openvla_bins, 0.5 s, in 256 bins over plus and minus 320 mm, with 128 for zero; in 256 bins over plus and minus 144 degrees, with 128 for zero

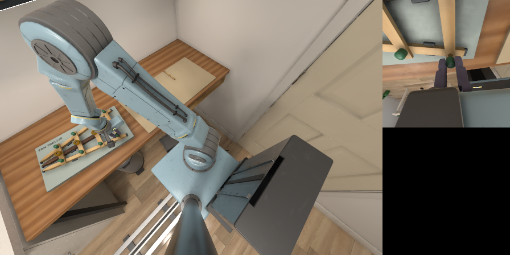R -389 39 648, 0 44 90, 70 -64 31, 15. Base. Camera 1546, 0 -44 -90

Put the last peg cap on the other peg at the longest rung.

128 130 132 128 128 128 0 128 128 128
